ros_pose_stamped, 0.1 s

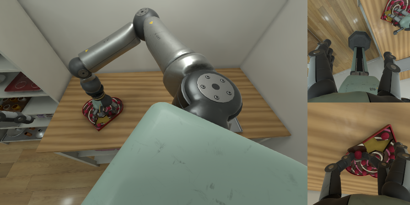R 485 -240 881, -2 -2 -100, 68 74 -3, 15, tips 0 -18 145, 23 87 140, 0 14 146, -23 87 141. L 408 49 1226, 0 0 -100, 0 -100 0, 126, tips 0 76 145, 23 -74 147, 0 -74 147, -23 -74 147. Base. Head -60 54. Camera 92 -64 1467, 29 -50 -81, -87 -50 0
right_pose: {position: {x: 0.4855, y: -0.2396, z: 0.8812}, orientation: {x: -0.363, y: -0.932, z: 0.011, w: 0.007}}
right_gripper: {position: 0.0150}
right_thumb: {thumb_x: 0.0000, thumb_y: -0.0185, thumb_z: 0.1449}
right_index: {index_x: 0.0230, index_y: 0.0869, index_z: 0.1402}
right_middle: {middle_x: 0.0000, middle_y: 0.0142, middle_z: 0.1461}
right_ring: {ring_x: -0.0230, ring_y: 0.0867, ring_z: 0.1406}
left_pose: {position: {x: 0.4085, y: 0.0486, z: 1.2256}, orientation: {x: -1.000, y: 0.000, z: 0.002, w: 0.001}}
left_gripper: {position: 0.1261}
left_thumb: {thumb_x: 0.0000, thumb_y: 0.0757, thumb_z: 0.1449}
left_index: {index_x: 0.0230, index_y: -0.0740, index_z: 0.1466}
left_middle: {middle_x: 0.0000, middle_y: -0.0740, middle_z: 0.1466}
left_ring: {ring_x: -0.0230, ring_y: -0.0740, ring_z: 0.1466}
base: {forward: 0.0000, left: 0.0000, turn_left: 0.000}
head: {pan: -1.050, tilt: 0.949}

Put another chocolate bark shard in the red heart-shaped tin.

right_pose: {position: {x: 0.5072, y: -0.2172, z: 0.8714}, orientation: {x: -0.309, y: -0.951, z: 0.008, w: 0.004}}
right_gripper: {position: 0.0000}
right_thumb: {thumb_x: 0.0000, thumb_y: -0.0150, thumb_z: 0.1434}
right_index: {index_x: 0.0230, index_y: 0.0866, index_z: 0.1404}
right_middle: {middle_x: 0.0000, middle_y: 0.0089, middle_z: 0.1443}
left_pose: {position: {x: 0.4082, y: 0.0487, z: 1.2253}, orientation: {x: -1.000, y: 0.000, z: 0.002, w: 0.000}}
base: {forward: -0.0001, left: -0.0001, turn_left: 0.000}
head: {pan: -1.047, tilt: 0.949}
